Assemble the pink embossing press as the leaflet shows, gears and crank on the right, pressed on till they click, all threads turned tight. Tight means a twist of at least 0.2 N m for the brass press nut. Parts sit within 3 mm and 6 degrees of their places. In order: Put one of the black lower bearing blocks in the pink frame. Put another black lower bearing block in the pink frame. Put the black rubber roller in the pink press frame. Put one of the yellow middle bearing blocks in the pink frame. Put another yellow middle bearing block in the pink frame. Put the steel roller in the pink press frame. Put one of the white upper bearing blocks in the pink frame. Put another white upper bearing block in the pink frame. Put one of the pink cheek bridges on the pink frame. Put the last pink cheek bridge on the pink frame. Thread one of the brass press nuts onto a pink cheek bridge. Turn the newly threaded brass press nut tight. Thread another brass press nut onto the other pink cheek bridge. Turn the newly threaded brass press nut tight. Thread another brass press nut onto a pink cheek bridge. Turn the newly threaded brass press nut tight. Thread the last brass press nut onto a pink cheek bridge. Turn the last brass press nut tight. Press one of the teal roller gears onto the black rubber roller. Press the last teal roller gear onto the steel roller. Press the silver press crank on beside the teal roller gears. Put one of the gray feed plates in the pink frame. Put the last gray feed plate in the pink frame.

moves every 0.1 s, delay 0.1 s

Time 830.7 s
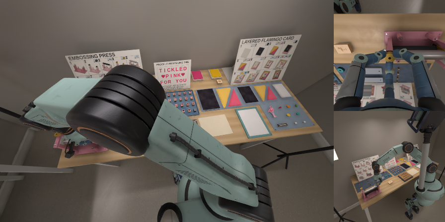C562 R410636287500600499418501557017t500484646i515508646m486508646e486535271

R499499500501557499500
R499499501500557499500
R500499501500557500500
R500499501500557500500
R500498501500558499500
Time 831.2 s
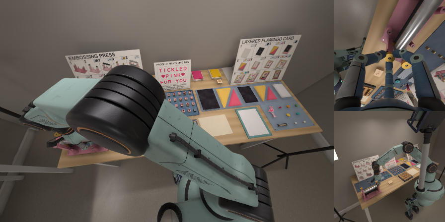C562 R411636287500600499509501600017t500484646i515508646m485508646e486535271

R500498501500557499500
R500499501501557499500
R500499501501558499500
R500498501500557500500
R501498501500553500500
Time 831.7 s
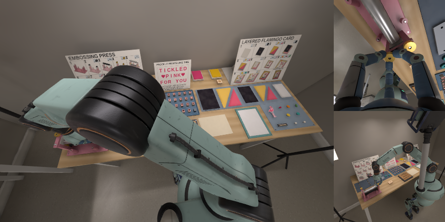C562 R410636287500600499592500539018t500484646i515508646m485508646e486535271

R501499501500533499500
R501499501500512499500m525488484
hold
hold
Rt500516492i480489488m519490489
